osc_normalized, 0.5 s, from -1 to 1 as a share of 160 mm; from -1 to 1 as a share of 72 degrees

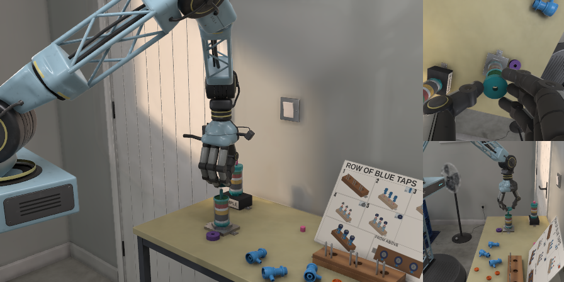R 696 43 900, 1 0 -100, -94 -34 -1, 41, tips 0 -29 176, 30 22 176, 0 35 179, -30 21 176. Camera -224 -1079 1387, 60 76 -25, 78 -62 -2

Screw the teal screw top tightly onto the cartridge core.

[-0.013, 0.000, -0.020, 0.000, 0.000, 0.000, 0.66, 0.000, -0.012, 0.002, 0.000, 0.011, 0.006, 0.000, 0.012, 0.002, 0.000, 0.008, 0.000]
